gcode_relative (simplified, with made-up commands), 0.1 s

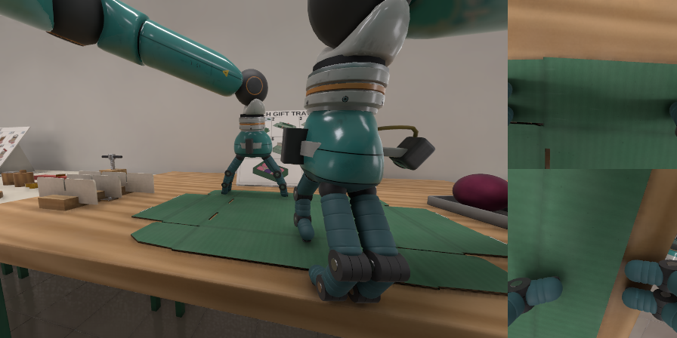R 354 -8 4, 10 7 -99, -96 -25 -11, 45, tips 0 -31 130, 12 32 131, -12 30 130. L 588 109 17, 19 1 -98, 0 -100 -1, 126, tips 0 75 145, 12 -74 147, -12 -76 146. Base. Camera 177 20 118, 97 21 -12, 21 -98 0

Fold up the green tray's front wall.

T1 G91 G1 X3.9 Y0.2 Z1.4 A0.0 B-0.5 C0.1 S45.4
T2 G91 G1 X0.0 Y0.0 Z0.0 A0.0 B0.0 C0.0 S118.4
T2 M100 (thumb) 0.0 -0.5 1.0
T2 M100 (middle) 0.0 1.1 0.2
